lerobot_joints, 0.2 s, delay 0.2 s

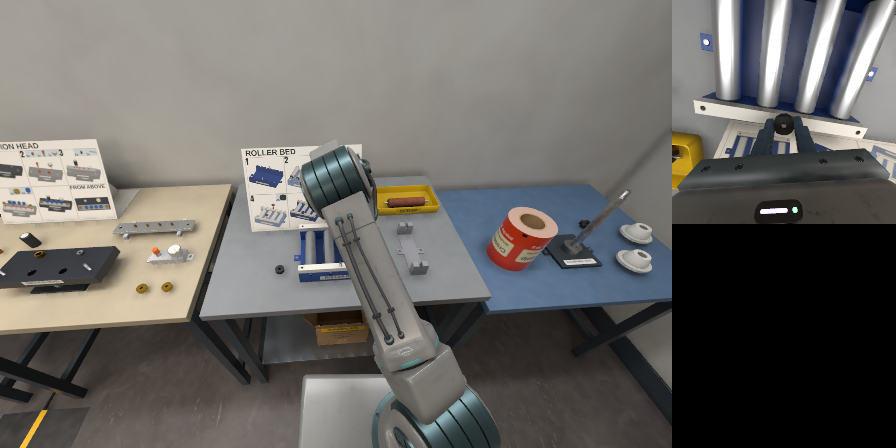R joints -31 51 -29 80 27 56 157, 653 145 84, 1 0 -100, -32 95 0, 27. Torso joints 533. Base. Camera 5 150 726, 70 0 -71, -1 -100 0
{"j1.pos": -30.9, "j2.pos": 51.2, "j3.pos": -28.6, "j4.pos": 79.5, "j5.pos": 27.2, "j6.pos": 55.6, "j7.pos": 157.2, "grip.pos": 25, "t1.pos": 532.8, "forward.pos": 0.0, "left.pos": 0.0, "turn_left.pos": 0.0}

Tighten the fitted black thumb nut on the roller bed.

{"j1.pos": -31.5, "j2.pos": 51.4, "j3.pos": -29.6, "j4.pos": 79.8, "j5.pos": 28.0, "j6.pos": 55.6, "j7.pos": 161.0, "grip.pos": 43, "t1.pos": 532.8, "forward.pos": 0.0, "left.pos": 0.0, "turn_left.pos": 0.0}
